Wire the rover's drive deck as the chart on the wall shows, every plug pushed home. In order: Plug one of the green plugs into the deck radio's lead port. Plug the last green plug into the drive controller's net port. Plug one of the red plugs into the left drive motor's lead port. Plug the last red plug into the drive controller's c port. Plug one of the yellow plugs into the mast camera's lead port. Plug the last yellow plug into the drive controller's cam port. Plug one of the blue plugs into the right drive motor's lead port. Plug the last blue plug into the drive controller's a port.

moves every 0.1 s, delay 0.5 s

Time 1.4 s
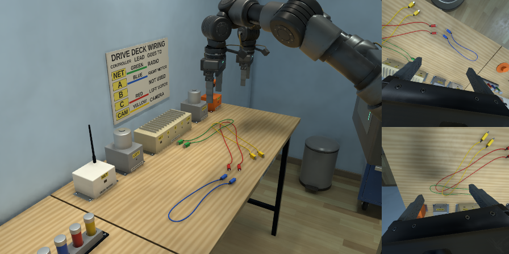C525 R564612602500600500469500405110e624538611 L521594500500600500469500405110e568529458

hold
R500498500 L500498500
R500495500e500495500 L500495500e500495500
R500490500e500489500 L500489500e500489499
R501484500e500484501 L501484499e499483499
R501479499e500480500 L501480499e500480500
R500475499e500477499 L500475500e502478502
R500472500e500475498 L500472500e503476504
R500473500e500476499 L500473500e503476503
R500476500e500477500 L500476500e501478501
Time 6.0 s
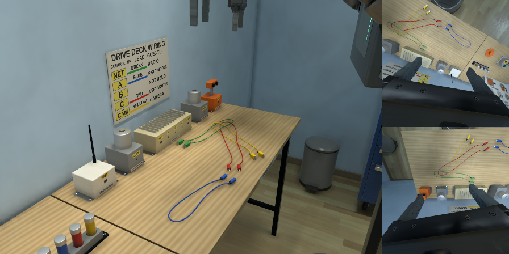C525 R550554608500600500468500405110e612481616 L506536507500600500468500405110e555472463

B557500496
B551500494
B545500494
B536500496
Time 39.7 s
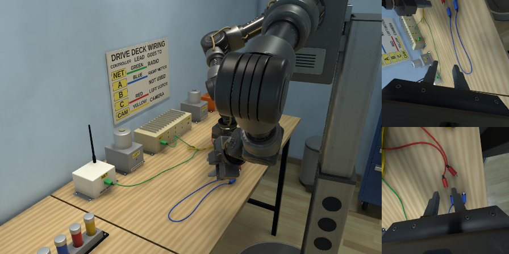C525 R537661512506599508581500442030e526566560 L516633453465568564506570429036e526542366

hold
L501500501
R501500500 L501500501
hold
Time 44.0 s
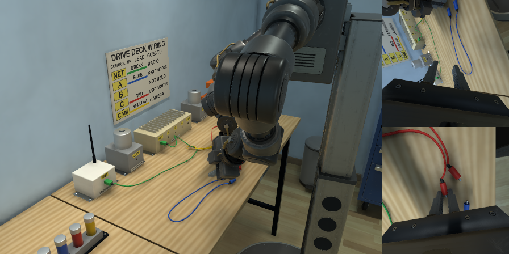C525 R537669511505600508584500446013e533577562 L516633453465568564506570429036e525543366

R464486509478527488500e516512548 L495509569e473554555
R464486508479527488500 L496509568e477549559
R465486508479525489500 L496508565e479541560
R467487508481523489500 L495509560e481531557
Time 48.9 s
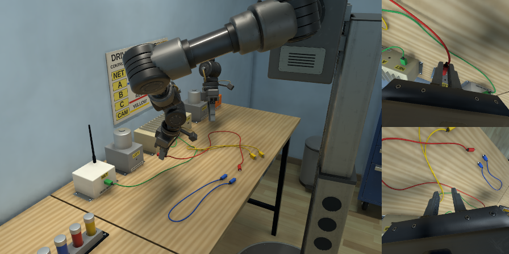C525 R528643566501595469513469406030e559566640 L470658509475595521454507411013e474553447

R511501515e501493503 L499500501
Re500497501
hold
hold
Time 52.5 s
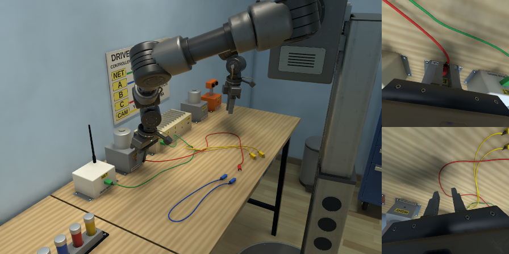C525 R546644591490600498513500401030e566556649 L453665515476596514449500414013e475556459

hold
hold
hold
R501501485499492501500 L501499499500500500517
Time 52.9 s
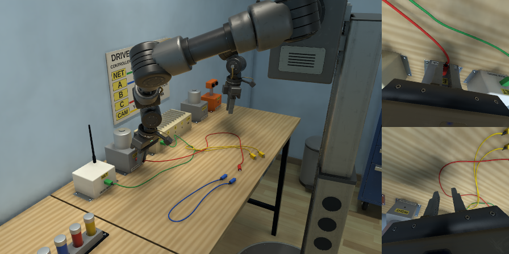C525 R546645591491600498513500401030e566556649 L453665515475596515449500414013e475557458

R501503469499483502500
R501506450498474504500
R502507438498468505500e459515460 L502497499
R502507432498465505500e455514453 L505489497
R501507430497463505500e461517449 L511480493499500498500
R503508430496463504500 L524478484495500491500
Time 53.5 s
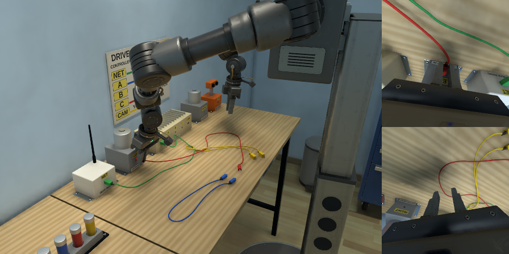C525 R546645588490599497520499402030e563558646 L453665515475596515450500414014e475557458

R504507430495463503500 L539479475491501486500e494481493
R505507431495464503500 L545483466491504487500e495482485
R505508430495464503500 L545485458494507491500e496484471
R504513436495467502500e494523457 L541488454497510495500
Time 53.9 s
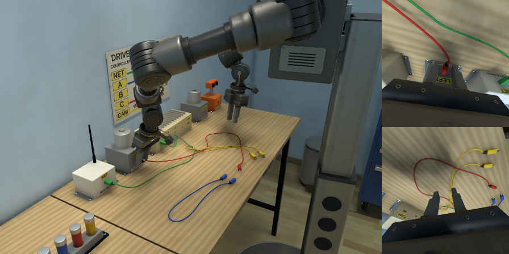C525 R547647567487599490555499417030e550563633 L455663514475596515449500414030e475555457

R503518445496472502500e501524464 L539488452499512498500
R502523468497483501500 L538488452500512499500
R502524488499493501500 L538487455500512500500
R501517501 L536487458500511500500
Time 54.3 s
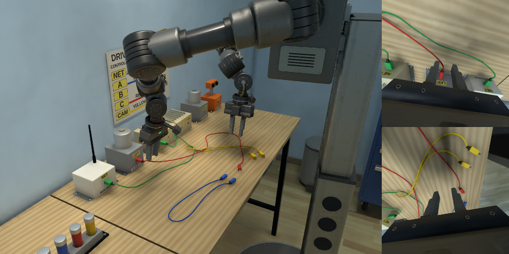C525 R549651535491597477592499461030e539574608 L470654503490599506446500416030e472546448

L532489463500510500500e513503456
L524492470500508500500e513505464
L516495479500506500500
L508497489
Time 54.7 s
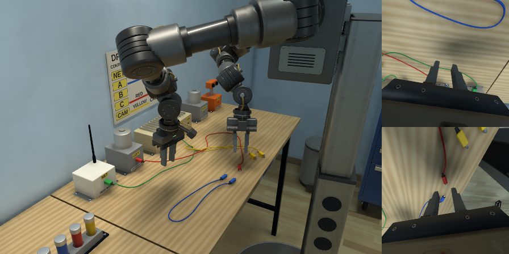C525 R549657517498596471600500492030e539581598 L483650486493600506435500424030e473544435

hold
hold
hold
hold
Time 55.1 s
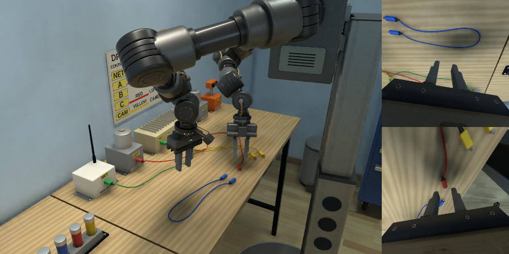C525 R550662517498596471600500494030e542584598 L497645471493599508425500434030e478544416

R500509499500499500500
R500518499
R501522500
R501520501499499500500
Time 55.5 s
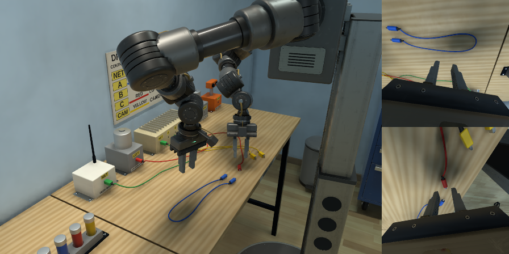C525 R550662517498596471600500493030e542584598 L499644469494599508424500435030e479544415

R500518501
R500515501
R500508500
R500503500
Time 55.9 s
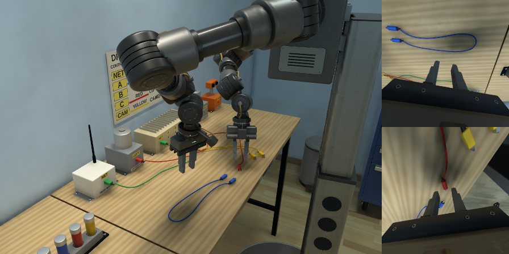C525 R550665517498596471600500494030e543585598 L498645469494599508424500435030e479544415

hold
hold
hold
R500499500500500500470
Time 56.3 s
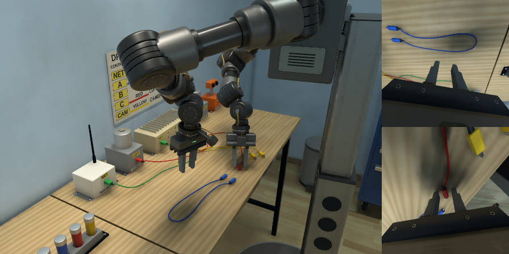C525 R550673517499595470600500495030e547589599 L498644469494599508424500435030e479544415

hold
hold
hold
hold
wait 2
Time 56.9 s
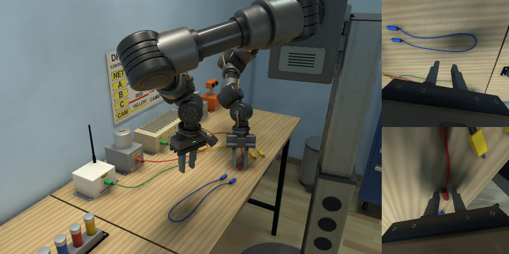C525 R550674517499595470600500495030e547590599 L498644469494599508424500435030e479544415

hold
hold
hold
R500493500
R500480500
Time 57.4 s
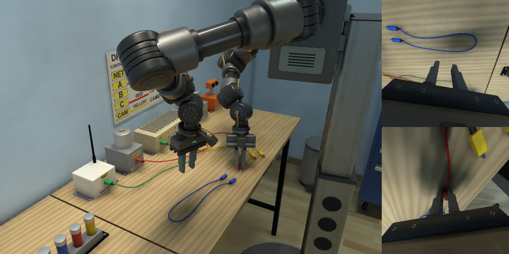C525 R550673517499595470600500495013e547589599 L498644469494599508424500435030e479544415

R495470506500506500500e488484506
R488469517501517500500
R480476529501528499500
R476487536500534499500
R473494539500537500500
R474498540500537500500
R473498541500538500500e511494524
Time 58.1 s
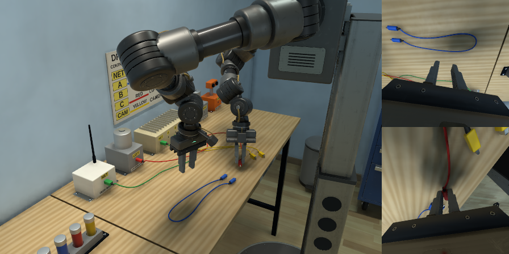C525 R549667518498595470600500493013e545586600 L498644469494599508424500435030e479544415

R473497540500537501500
R473496540501538501500
R475497541501538500500
R475498541500537500500
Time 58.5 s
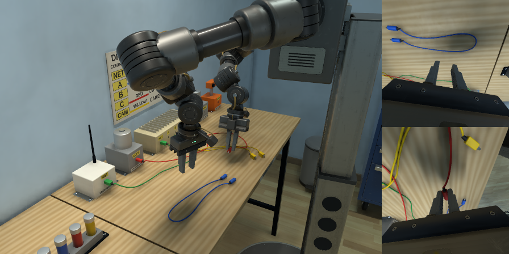C525 R538660533484596475583499445013e548582614 L498644469494599508424500435030e479544415

R475498541500537500500e501492508
R475497541500538500500e497491505
R475497541501538500500
R475499540501536500500
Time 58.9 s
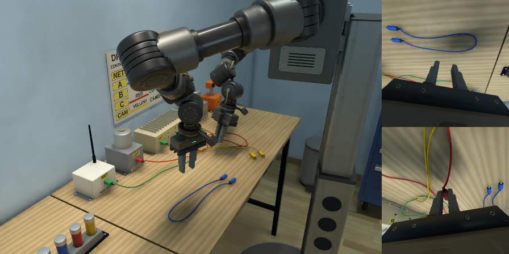C525 R527658549474596487544500410013e552580621 L498644469494599508424500435030e479544415

R475501538501533500500
R475505533500525500500
R474511527500516500500
R476515520500507500500
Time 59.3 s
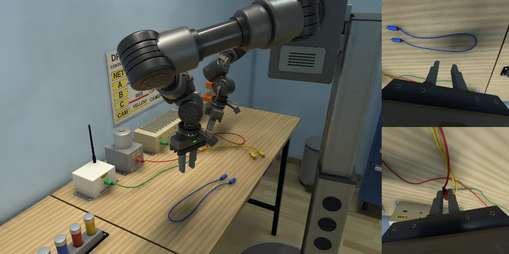C525 R517657566471596502493499400013e552577624 L498644469494599508424500435030e479544415

R480515514500502501500e498499499
R485511509
hold
hold
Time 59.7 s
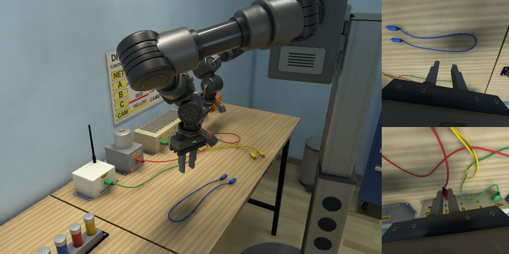C525 R507659580474596514453500412013e551576624 L498644469494599508424500435030e479544415

hold
hold
R500500500
R498500501
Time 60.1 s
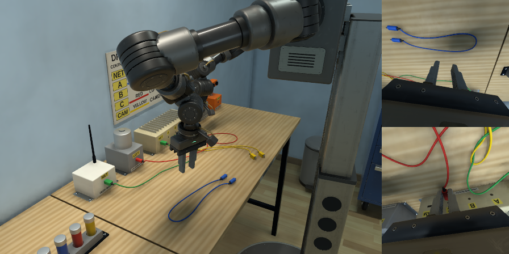C525 R499664586475596515450500414013e550576624 L498644469494599508424500435030e479544415

R497499502
R496499503
R495499503
R495500503
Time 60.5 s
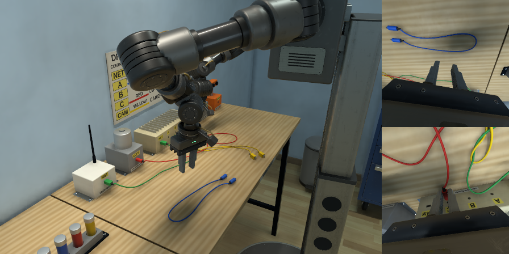C525 R499664586474596515450500414013e550576624 L498644469494599508424500435030e479544415

R495500503
R494499503
R493500504
R492500504
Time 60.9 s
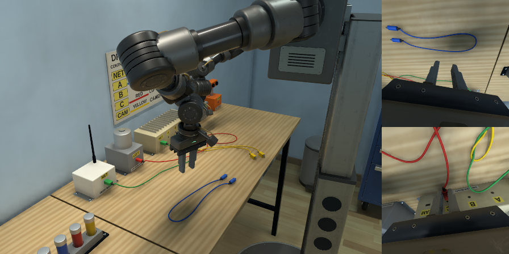C525 R498664586474596515450500413013e550576624 L498644469494599508424500435030e479544415

R491500505
R490500506
R489500506
R499501501500500500500
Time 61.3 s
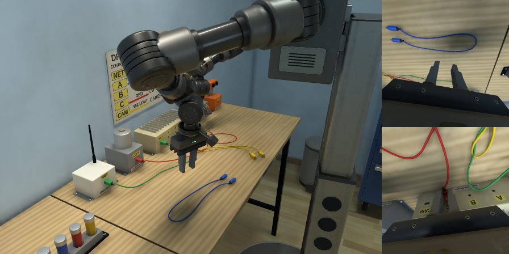C525 R496664587475596514450500413013e549575624 L499644469493599508424500435030e479544415

R499500500
R499500500501500501500
hold
hold
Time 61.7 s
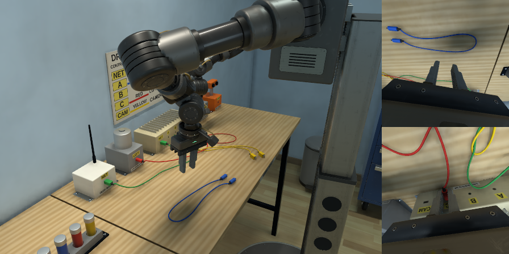C525 R495664588476596514450500413013e549575623 L499644469493599508424500435030e479544415

hold
hold
R499499499500501501500
R501499499
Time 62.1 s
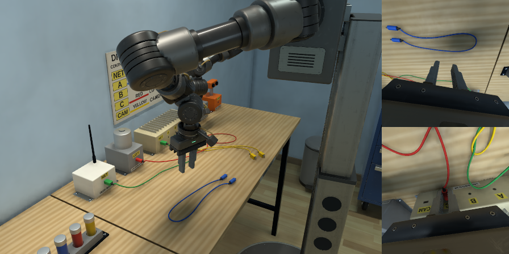C525 R495664588475596514450500413013e549575623 L498644469494599508424500435030e479544415

hold
hold
hold
R501499499500499500517
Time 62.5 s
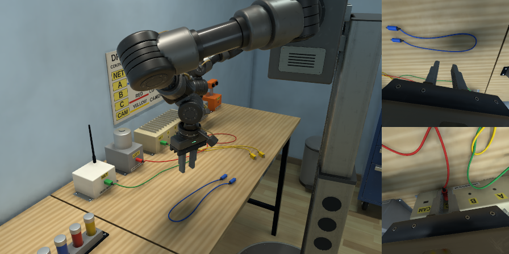C525 R495664588475596515450500413013e549575623 L498644469494599508424500435030e479544415

hold
R501499499500500500500
hold
hold
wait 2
